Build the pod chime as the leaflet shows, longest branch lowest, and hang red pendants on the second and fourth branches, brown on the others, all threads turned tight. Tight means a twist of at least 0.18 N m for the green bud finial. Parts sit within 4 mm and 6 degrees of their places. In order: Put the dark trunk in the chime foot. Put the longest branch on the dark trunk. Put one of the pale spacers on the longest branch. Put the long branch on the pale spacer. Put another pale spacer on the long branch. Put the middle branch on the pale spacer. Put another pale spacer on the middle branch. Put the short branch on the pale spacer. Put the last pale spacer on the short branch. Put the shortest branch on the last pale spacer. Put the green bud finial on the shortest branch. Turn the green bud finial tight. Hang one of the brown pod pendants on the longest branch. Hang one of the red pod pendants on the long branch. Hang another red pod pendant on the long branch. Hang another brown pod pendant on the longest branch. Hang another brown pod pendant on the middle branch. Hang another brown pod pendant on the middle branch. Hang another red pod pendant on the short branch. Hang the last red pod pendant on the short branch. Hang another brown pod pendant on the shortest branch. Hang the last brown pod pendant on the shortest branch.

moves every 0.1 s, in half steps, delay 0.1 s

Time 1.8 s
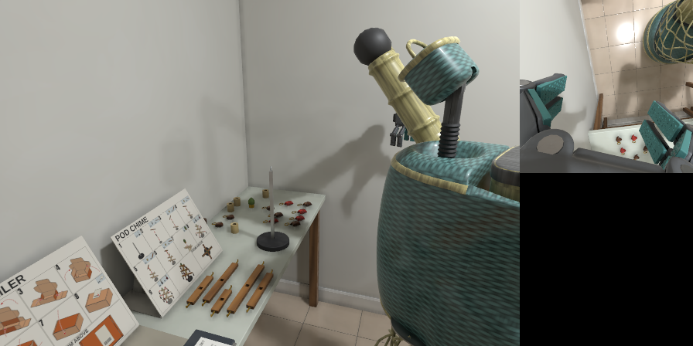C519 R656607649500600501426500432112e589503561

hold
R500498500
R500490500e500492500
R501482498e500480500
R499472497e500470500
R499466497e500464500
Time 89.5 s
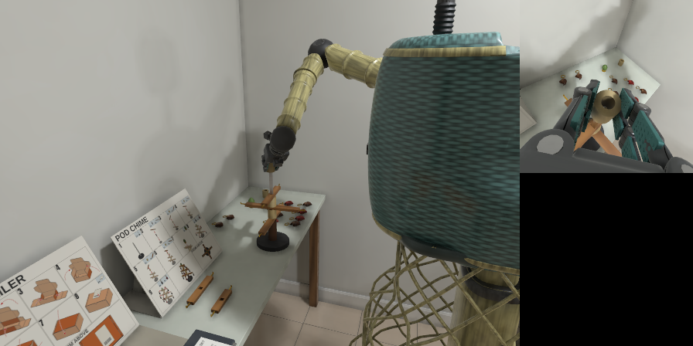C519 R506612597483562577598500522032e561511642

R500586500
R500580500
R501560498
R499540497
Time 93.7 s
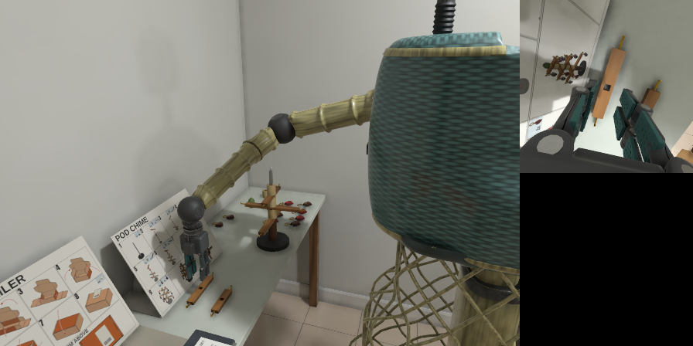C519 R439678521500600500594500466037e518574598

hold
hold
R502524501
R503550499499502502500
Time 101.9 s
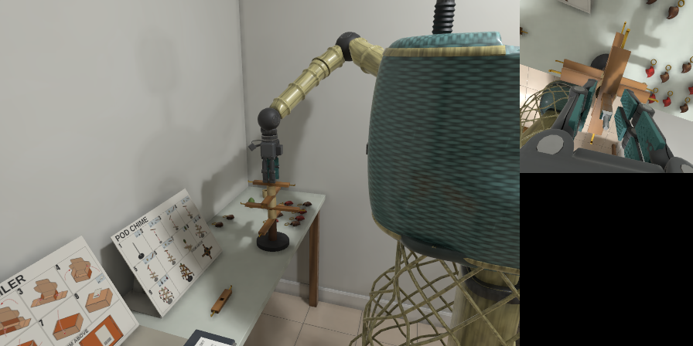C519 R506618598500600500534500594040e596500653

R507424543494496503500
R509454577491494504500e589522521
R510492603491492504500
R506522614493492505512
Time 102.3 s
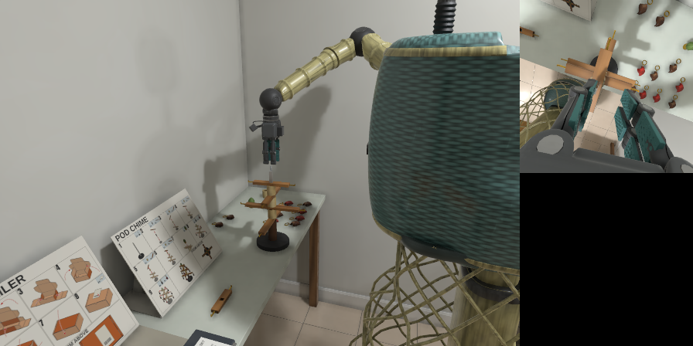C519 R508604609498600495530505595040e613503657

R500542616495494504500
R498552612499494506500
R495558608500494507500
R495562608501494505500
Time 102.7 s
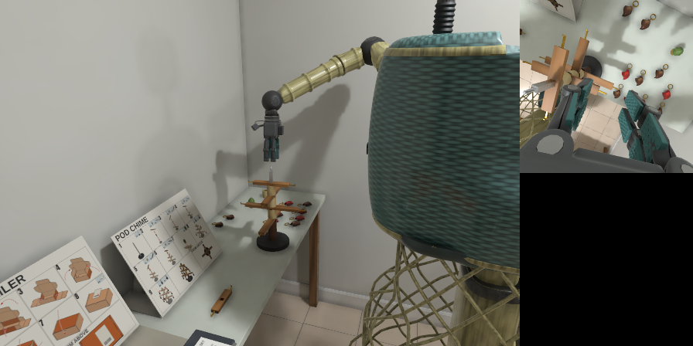C519 R508613634494599491525510596052e621512659

R494566607501494505500
R492568606503496506500
R491568603505496507500
R492570602505496507500
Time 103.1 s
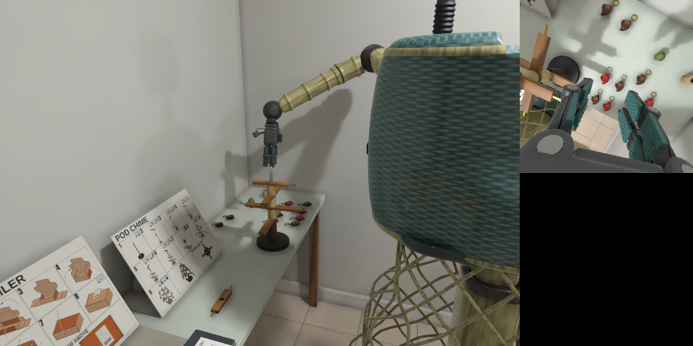C519 R507627657491599491521511597052e620518660

R492572602505496507500
R489572602507496508500
R488572601508498507500
R489572600508498507500
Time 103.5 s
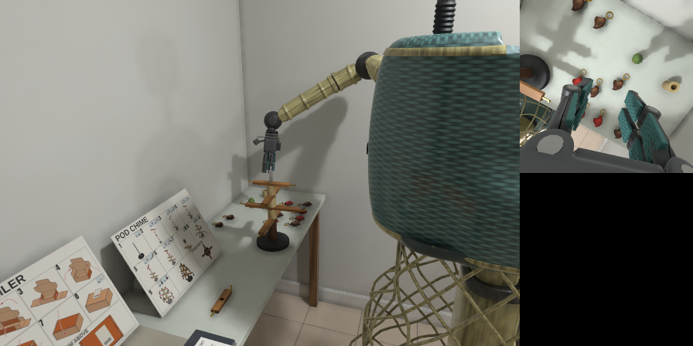C519 R505643680486599493517509598052e614526661

R489572600507498508500
R489572600508498509500
R489574600509498508500
R487574599509498508500
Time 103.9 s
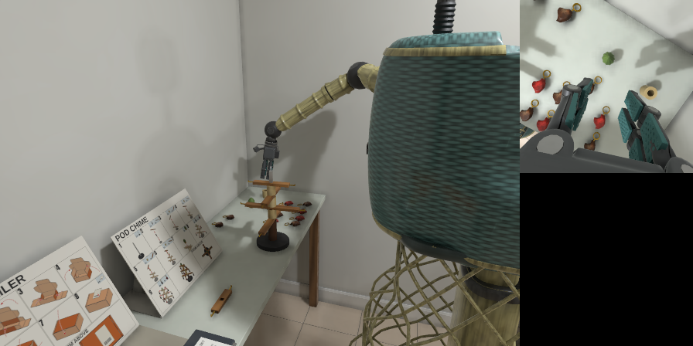C519 R503658701481598497515506599052e604538661

R487572594508498509500
R489564586508498509500
R493550568509500508500
R493536544509500505500
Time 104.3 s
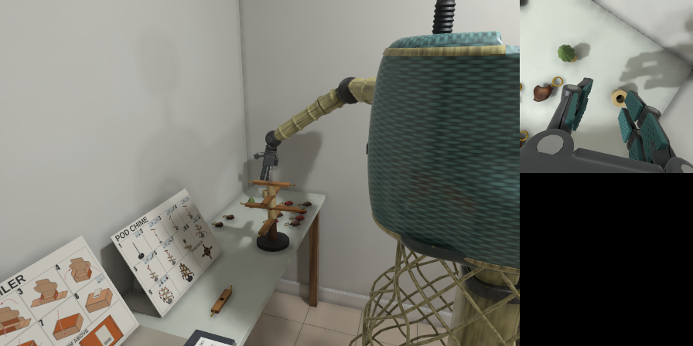C519 R501672721476597501513502599052e595554658

R494518522
hold
hold
hold
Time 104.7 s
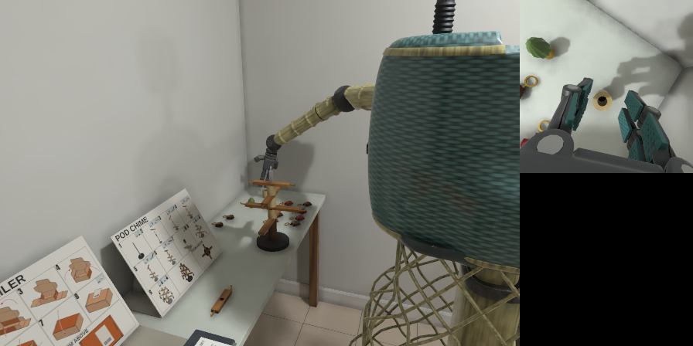C519 R501676726474597503513500599052e593557657

hold
hold
R503526499
R506548497
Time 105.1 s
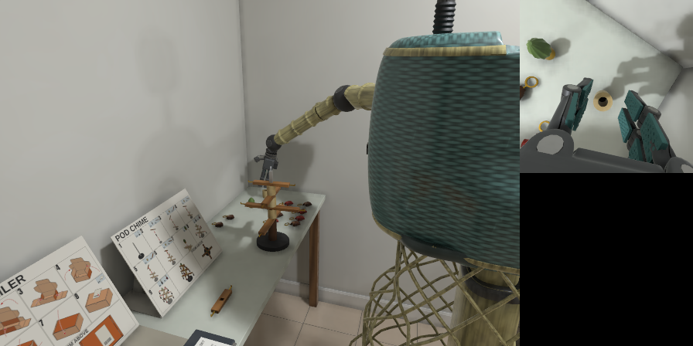C519 R500676726474597504513500599052e592558656

R506554497
R504546498
R501538498500500500500
R501530498
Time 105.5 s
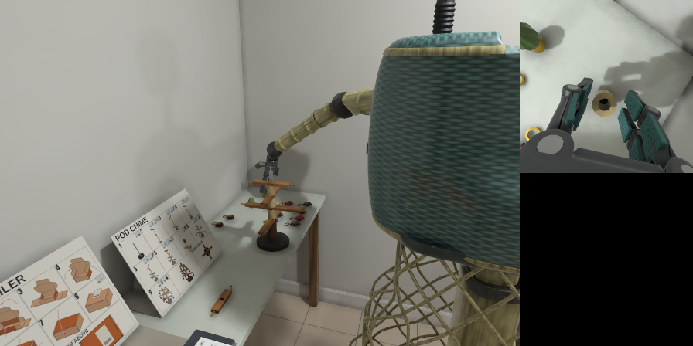C519 R502688725475597503513500599052e589567654

R499516497
hold
hold
R501498498500500500460
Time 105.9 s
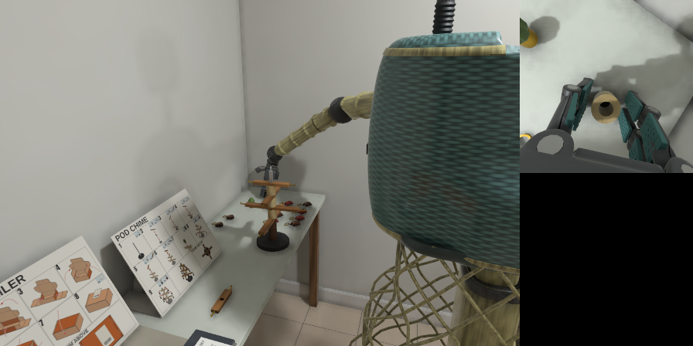C519 R502691725475597503513500599052e588569653

R500498500500500500460
R498500499500500500460
R499498497500500500466
R499500497
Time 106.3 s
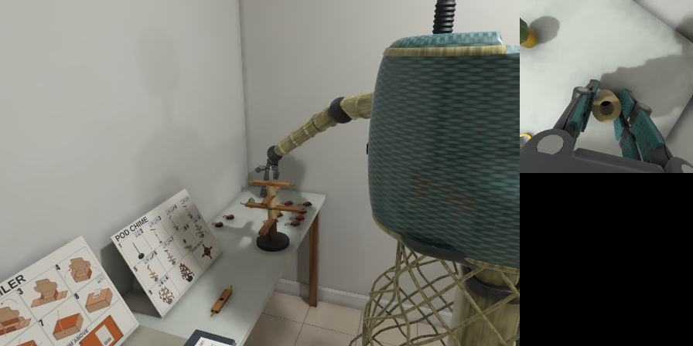C519 R502691726475597503513500599034e588569653

hold
hold
R500474500
R499450497
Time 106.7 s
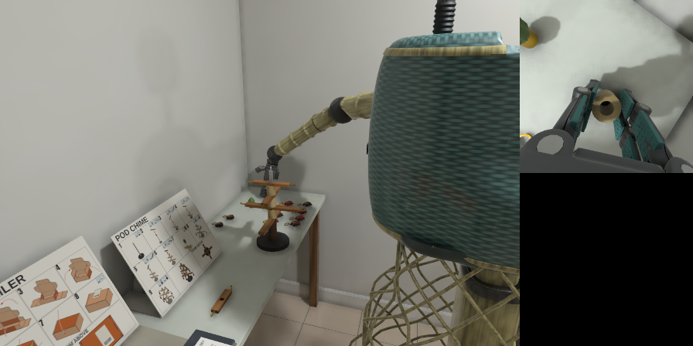C519 R502691725475597503513500599033e589567654

R502442485502498501500
R502450464504494498500
R503444439506490497500
R504436417507486495500
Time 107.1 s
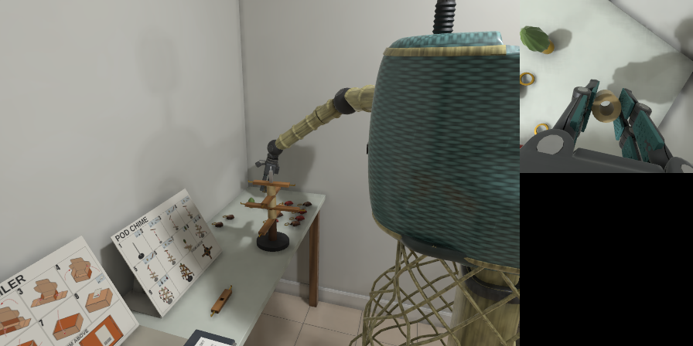C519 R502680721475597505510498599033e597553658

R507426400507482495500
R508424394508482493500
R506424393508482493500
R506426393507480492500
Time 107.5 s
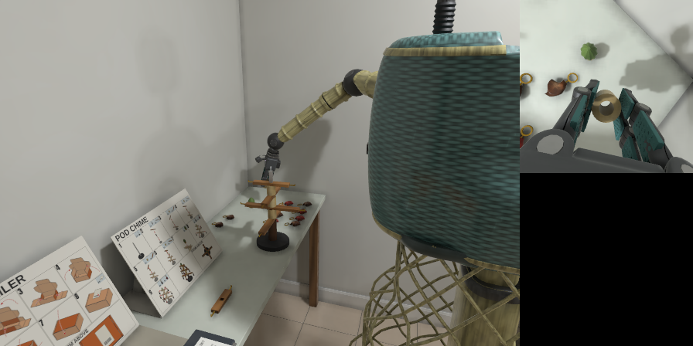C519 R503665700477597509498490599033e607534661

R506426393506480494500
R509426392504480493500
R511426393503478495500
R510426395501478494500
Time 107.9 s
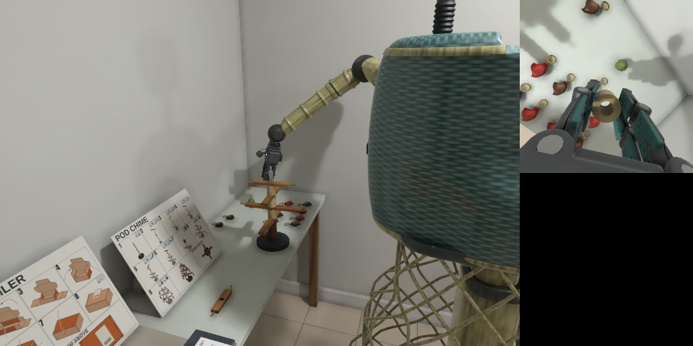C519 R505649677479597511483486597033e616523661

R511428393499478495500
R509426392497476494500
R511426393496476495500
R514426392492474498500
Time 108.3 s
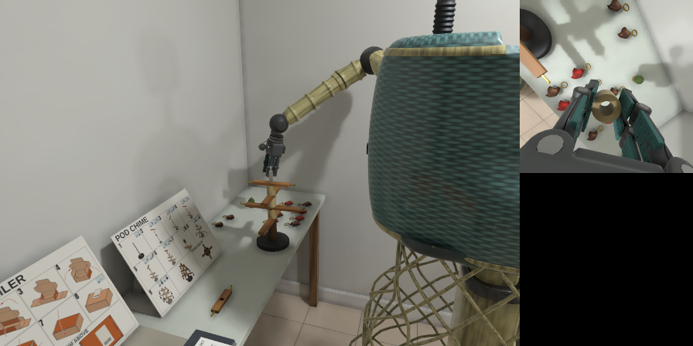C519 R507633655480598507466486593033e623516660

R515428393489474498500
R515426393487472499500
R515428393487472499500
R516428392486474501500e523496497
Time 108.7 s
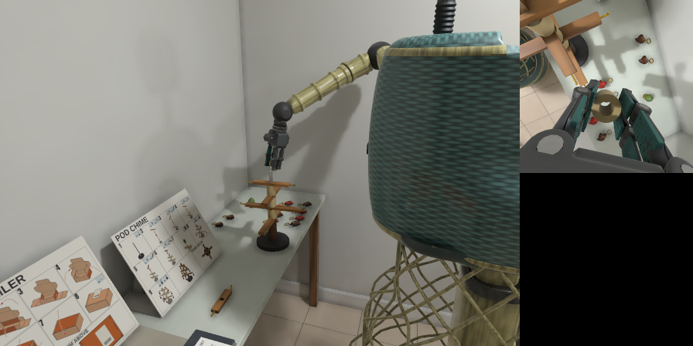C519 R511618632480598497449493586033e630513659

R516432396487476502500
R515436407488478500500
R511450425491482499500
R505466447493486500500
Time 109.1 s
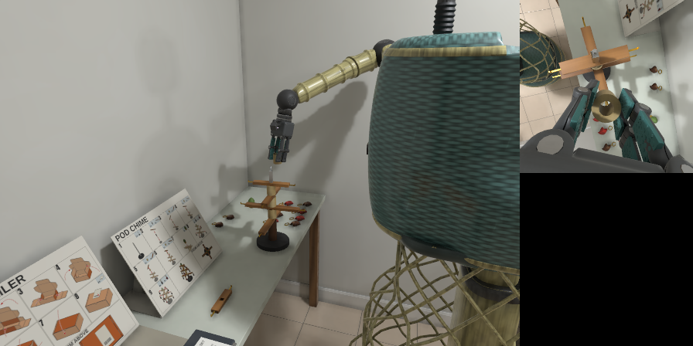C519 R514604611480597486436498576033e633510659

R503484471
R501494491
hold
hold
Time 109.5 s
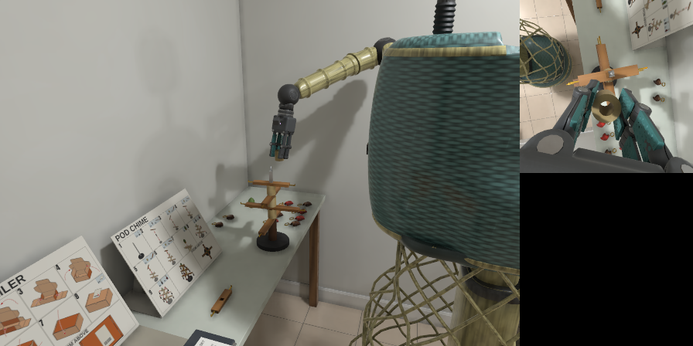C519 R515601606481597482432500574033e633510659

hold
hold
R480502479
R459506463
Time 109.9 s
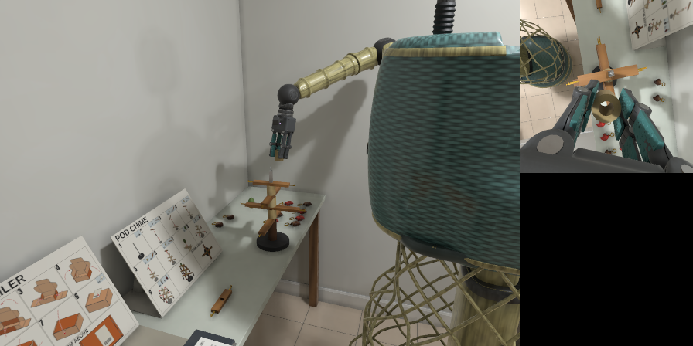C519 R515601606481597482432500574033e630509659

R452512456
R459516463
R478524478502500501500
R495532493
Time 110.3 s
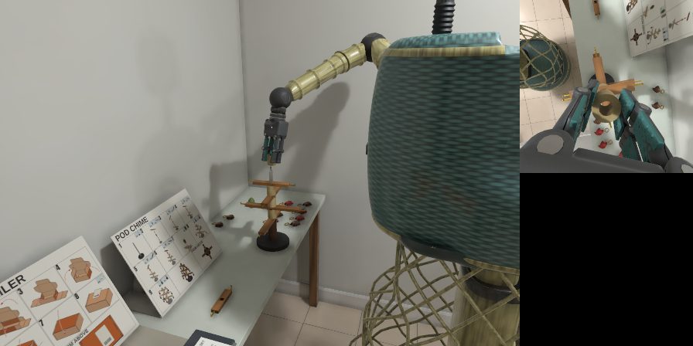C519 R505604598481597483432500574033e616504657

R502538501
R500540500
R498544499
R499552497
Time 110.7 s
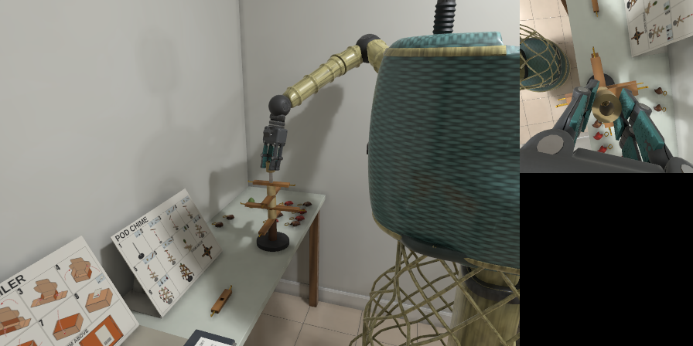C519 R506613598481597483432500574033e613507658

R499542497
R501530498e494518503
R500514500
R500504500500500500518
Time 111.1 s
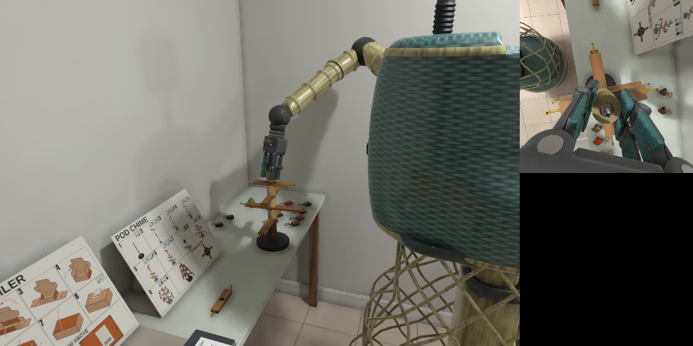C519 R506621597481597483432500574033e610510658

hold
hold
hold
hold
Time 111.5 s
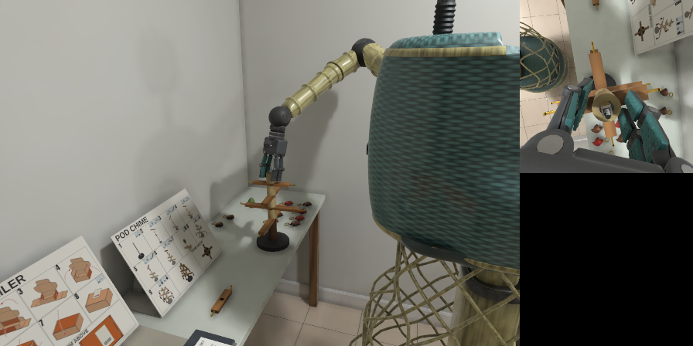C519 R505621598481597483432499573051e610510658

hold
R499468497
R499440497
R496434491501498498500
R489450480503496499500
